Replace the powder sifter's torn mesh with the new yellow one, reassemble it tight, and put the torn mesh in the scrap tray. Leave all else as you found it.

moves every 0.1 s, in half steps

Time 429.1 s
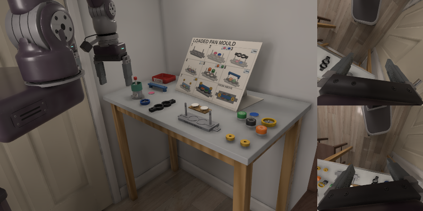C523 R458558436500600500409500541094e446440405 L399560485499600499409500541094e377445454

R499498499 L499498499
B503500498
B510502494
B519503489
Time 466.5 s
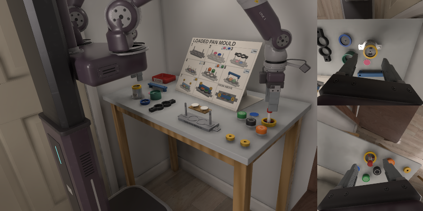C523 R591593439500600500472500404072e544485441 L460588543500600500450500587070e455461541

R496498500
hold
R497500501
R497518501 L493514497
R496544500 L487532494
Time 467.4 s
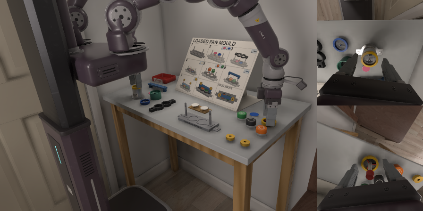C523 R591609439500600500472500404072e547498441 L459598542500600500450500587070e460471543

R496510498 L496508498
L496502498
hold
L497500501500500500475
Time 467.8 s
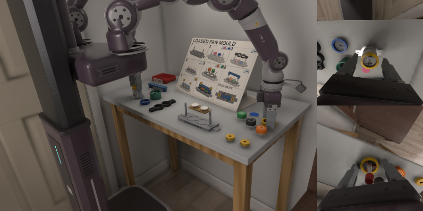C523 R591610439500600500472500404072e547499441 L458599542500600500450500587070e460472543

hold
hold
L497498501
hold
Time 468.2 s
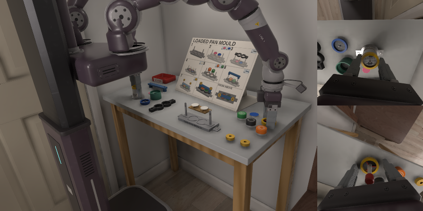C523 R591610438500600500472500404072e547499441 L459599542500600500450500587049e460472544

hold
hold
R497498501500500500473
hold
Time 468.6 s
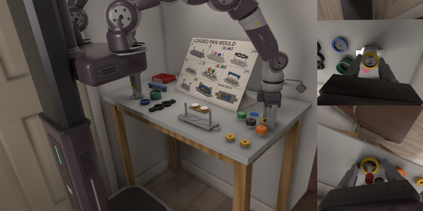C523 R591610439500600500472500404058e547499441 L459599542500600500450500587049e460472544

hold
hold
R498488499500498500500 L497490501
R498470499500496500500 L497470503500496500500
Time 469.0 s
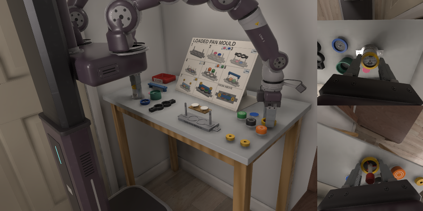C523 R591610439500600500473500404050e547499441 L459598542500600500450500587049e460471543

R497448503500492500500 L501444512500494500500
R491422505500488500500 L508418530500492500500
R482408512500488500500 L517408556500488500500
R467408525500488500500 L529416583500486500500
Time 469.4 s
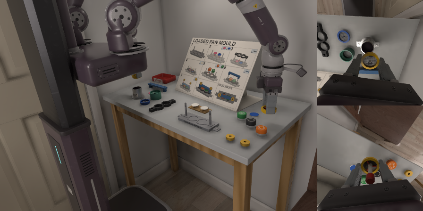C523 R589595440501600500480500402050e544485442 L461583548500600500445500583049e451457542

R447428540499488502500 L538430602500484500500
R429460556501486503500 L539436609500484500500
R416486565501482503500 L541438610500484500500
R412496566499480502500 L540438606502484501500
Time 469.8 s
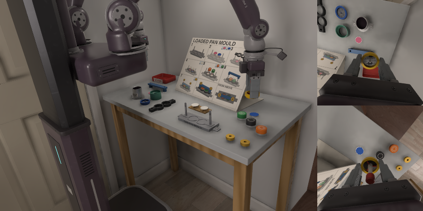C523 R576585451501600500491500400050e536471448 L470569570501600499435501576049e444451548

R409498567499476502500 L537440600502486501500
R408498568502474501500 L529450583502486501500
R408498568502472501500 L521464562501488498500
R409498567501470503500 L512478536501492498500
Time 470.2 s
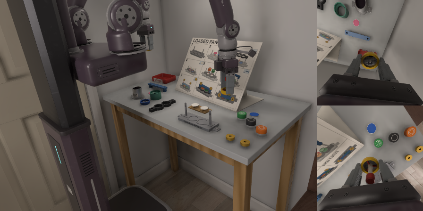C523 R557585466501600499510499400050e528465459 L478558589500600500428500569049e444451553

R412498566501468503500 L505488518500494500500
R412498566502466501500 L502494505
R409500567502464501500
R411500567501462503500
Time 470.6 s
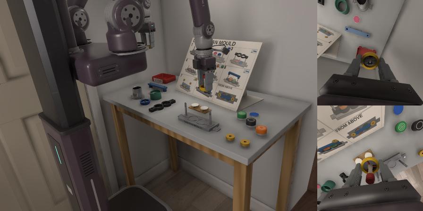C523 R538585481501600499535499406050e519462471 L479557591500600500426500567049e444452554

R411498567501460503500
R411498567502458501500
R409500567502456501500 L498498499
R409500567501456503500
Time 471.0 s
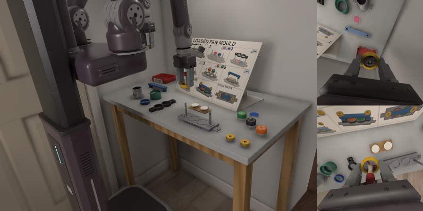C523 R519585496501600499562499421050e507461483 L479557591500600500426500567049e444452554

R411498567501458503500
R411498567502462501500
R411500567502466501500
R411500567501468503500
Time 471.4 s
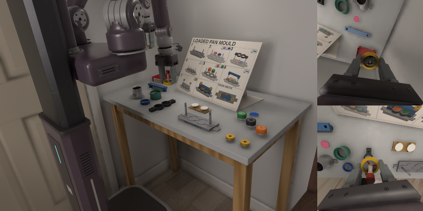C523 R501585511501600499582499442050e492462493 L479557591500600499426500567049e444452554

R412500566501470503500
R411500567501470503500
R411500567501472503500
R411500567501474503500e467510514 Le505494504
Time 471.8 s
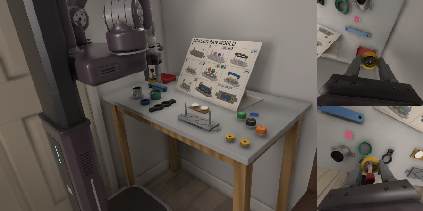C523 R482585526501600499592499461050e478464500 L479557591500600499426500567049e444452554

R412502566502476501500e441522524 Le505496504
R412508566502478501500
R420520556502478501500
R445534539501482503500
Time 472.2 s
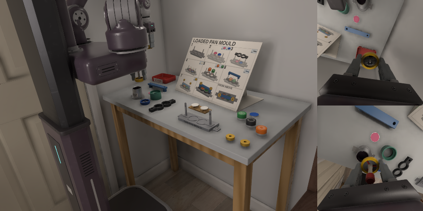C523 R466586539501600499597499476050e466470506 L479557591500600500426500567049e445451554

R469542521501486503500
R487534510502488501500
R495520502502492501500
R499508497502496501500
